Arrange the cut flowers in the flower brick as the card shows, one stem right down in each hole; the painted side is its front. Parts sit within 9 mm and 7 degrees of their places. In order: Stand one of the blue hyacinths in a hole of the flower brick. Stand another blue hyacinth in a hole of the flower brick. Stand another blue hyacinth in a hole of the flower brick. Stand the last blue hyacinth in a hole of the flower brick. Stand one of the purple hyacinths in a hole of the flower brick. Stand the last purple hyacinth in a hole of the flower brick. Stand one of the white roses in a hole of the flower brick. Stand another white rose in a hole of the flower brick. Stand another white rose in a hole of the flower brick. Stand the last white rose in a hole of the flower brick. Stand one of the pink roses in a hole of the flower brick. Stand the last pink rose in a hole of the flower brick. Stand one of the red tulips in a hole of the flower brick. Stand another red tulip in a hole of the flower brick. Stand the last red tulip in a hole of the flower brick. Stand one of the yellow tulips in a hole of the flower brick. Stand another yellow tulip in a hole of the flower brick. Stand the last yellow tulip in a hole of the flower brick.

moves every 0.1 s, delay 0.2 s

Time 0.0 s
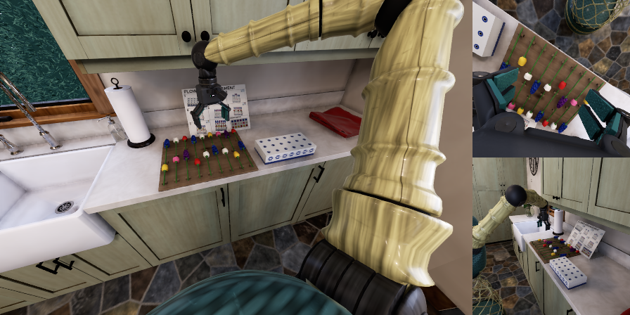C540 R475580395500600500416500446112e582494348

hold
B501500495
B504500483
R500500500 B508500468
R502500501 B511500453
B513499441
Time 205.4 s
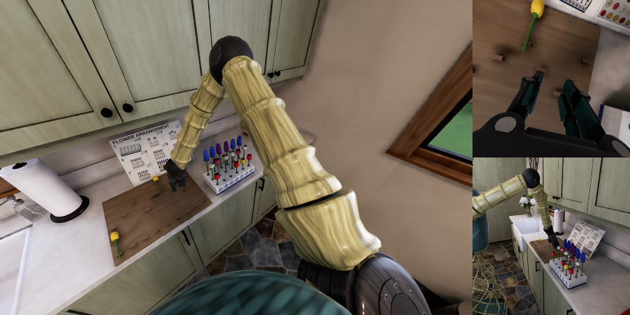C540 R413676395476593529577500564039e493521363

R469502513492501493500e516545529
R465502515491500492500
R458501515489500492500
R454501514489500491500
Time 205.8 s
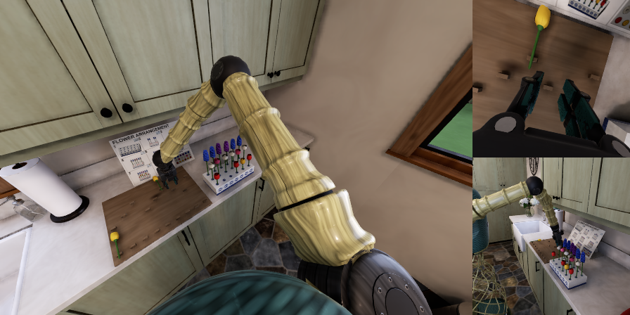C540 R400676399485597519577499564039e495538371

R457501514490500492500
R465501512492500494500
R477501509495500496500
R488500505497500498500
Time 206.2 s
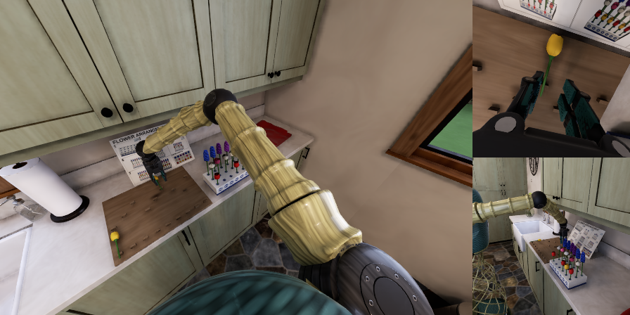C540 R383677405498600502577500564039e485559372

R495499502
hold
R500500500501500500500
hold
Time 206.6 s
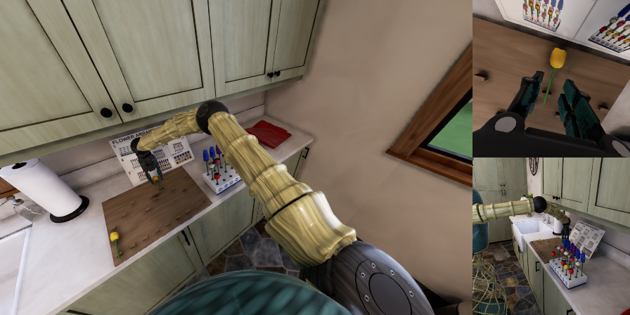C540 R379677407500600499577501564039e481563371

R499502499500499500483
R500509499
R500517499
R500521500
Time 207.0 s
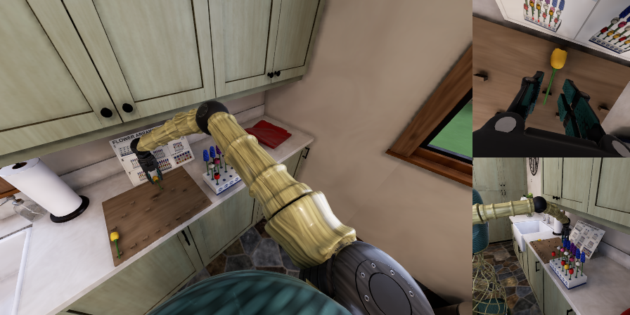C540 R379679407500600500577500564022e480565371

R499521500
R500517499
R500510500
hold
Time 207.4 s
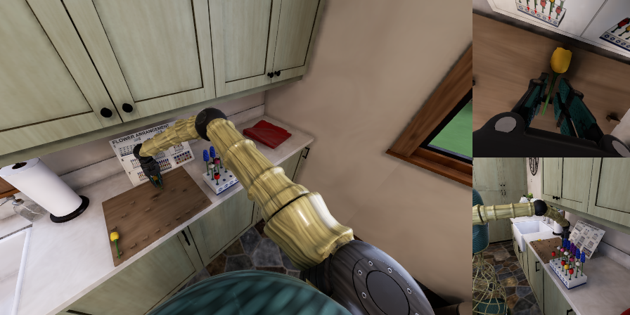C540 R379687406500600499577500564022e479571371

hold
R500500499500500500478
R500500499
hold
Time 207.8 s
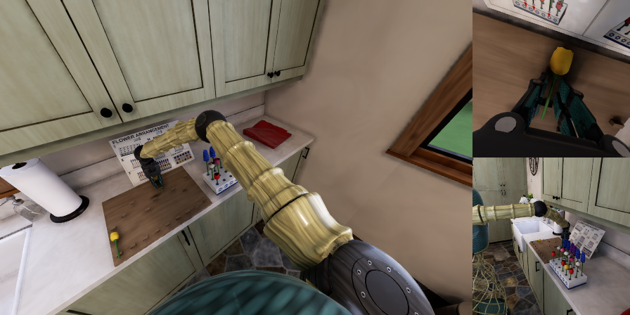C540 R379688406500600500577500564016e478572371

hold
hold
R500497500501500500500
R500494500502500501500
R500484500505500504500
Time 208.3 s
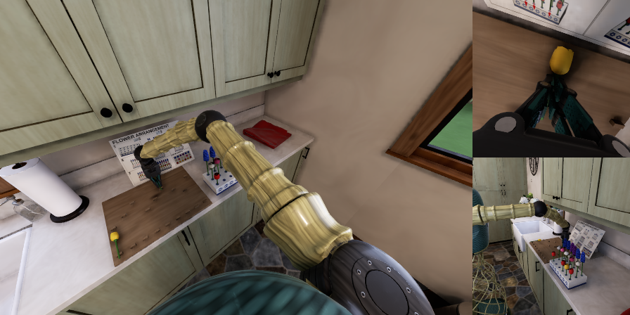C540 R379688406500600500577500564005e478571371

R501473499510500508500e513457501
R502468498513500511500e515448499
R502472496512500511500e511452495
R501483497508499507500e506469495
